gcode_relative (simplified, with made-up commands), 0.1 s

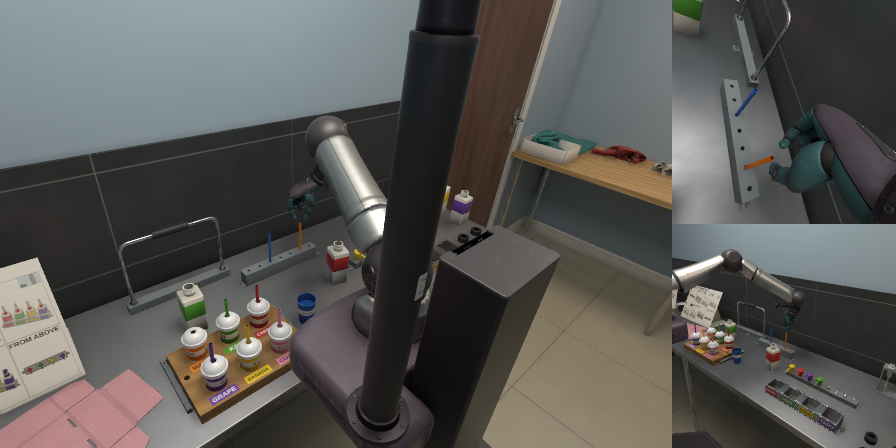R 656 -223 180, 0 0 -100, 64 77 0, 12, tips 15 28 124, 15 66 125, 6 44 74, -10 40 66, -21 39 60. Base. Camera -253 426 828, 64 -57 -52, -64 -77 5

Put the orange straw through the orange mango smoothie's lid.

G91 G1 X0.0 Y-0.2 Z-4.4 A0.0 B0.0 C0.0 S11.5
